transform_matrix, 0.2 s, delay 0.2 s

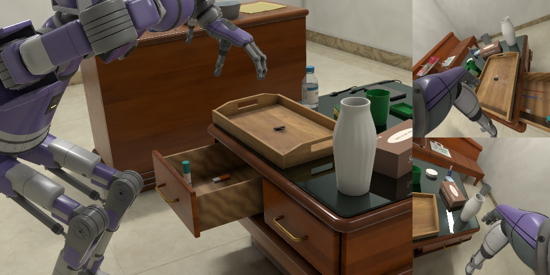R 588 52 505, 0 0 -100, 100 0 0, 96, tips 15 -12 123, 21 106 124, 4 106 125, -13 107 122. L 329 480 479, 0 0 -100, -100 0 0, 96, tips 15 12 123, 21 -106 124, 4 -106 125, -13 -107 122. Camera 995 -1164 880, -36 85 -39, 93 35 -8
right matrix: 0.001 1.000 0.000 0.588 1.000 -0.001 -0.001 0.052 -0.001 0.000 -1.000 0.505; gripper: 0.096; thumb: 0.015 -0.012 0.123; index: 0.021 0.106 0.124; middle: 0.004 0.106 0.125; ring: -0.013 0.107 0.122
left matrix: 0.000 -1.000 0.000 0.329 -1.000 0.000 0.000 0.480 0.000 0.000 -1.000 0.479; gripper: 0.096; thumb: 0.015 0.012 0.123; index: 0.021 -0.106 0.124; middle: 0.004 -0.106 0.125; ring: -0.013 -0.107 0.122

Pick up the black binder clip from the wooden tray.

left gripper: 0.086; index: 0.017 -0.106 0.124; middle: 0.004 -0.062 0.110; ring: -0.013 -0.065 0.116
